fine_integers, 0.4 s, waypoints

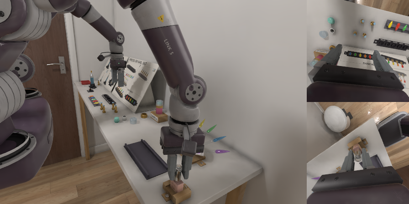R 419 -307 917, -1 0 -100, -93 37 0, 26. L 472 306 1016, 0 0 -100, 0 100 0, 94. Base. Camera 178 -574 1231, 48 81 -33, 86 -50 4
41907,-30665,91714,17596,-25947,1,2581,47230,30604,101631,-1,-31394,5,9400,0,0,0

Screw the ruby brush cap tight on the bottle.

41901,-30678,91731,23233,-21033,0,2581,47241,30598,101625,0,-31409,1,9400,0,-3,2
